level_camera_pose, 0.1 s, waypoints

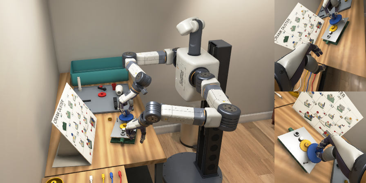R -84 820 1341, -2 100 0, -97 -2 -22, 5, tips 15 36 124, 23 56 126, 7 57 125, -10 43 56, -22 41 51. L -20 794 1058, 0 100 0, 78 0 -63, 40, tips 15 -20 124, 23 -75 125, 6 -75 125, -10 -41 65, -22 -39 59. Base. Camera 926, -1 45 89, 100 2 0
R479705585498600500403498478005t500500500i500500500m500500500r500500500l500500500 L495698515500600500578500437040t500500500i500500500m500500500r500500500l500500500 B500500500

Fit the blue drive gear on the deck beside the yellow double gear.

R479707585498600500403498478000t502513496i498492497m499494497r500499500l501499501 L495698515499600501578501438040l500500499
